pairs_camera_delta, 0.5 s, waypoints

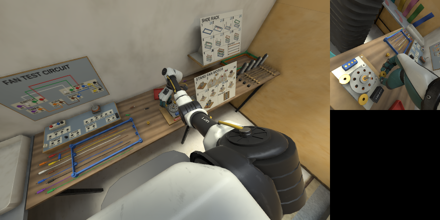R 7 -38 821, 0 57 82, -69 59 -42, 14, tips 15 32 124, 24 62 125, 6 60 125, -10 41 57, -22 42 51. Base. Head -29 55. Camera 1553, 0 -57 -82

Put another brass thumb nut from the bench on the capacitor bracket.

position x=+15 y=-10 z=-1 rotation rx=+0.0 ry=-0.2 rz=-0.8 grip=-14 thumb thumb_x=+0 thumb_y=+4 thumb_z=-1 index index_x=+0 index_y=-3 index_z=-1 middle middle_x=+0 middle_y=-2 middle_z=+0 ring ring_x=+0 ring_y=+1 ring_z=+0 little little_x=+1 little_y=-1 little_z=+1 | base forward=+0 left=+0 turn_left=+0.0
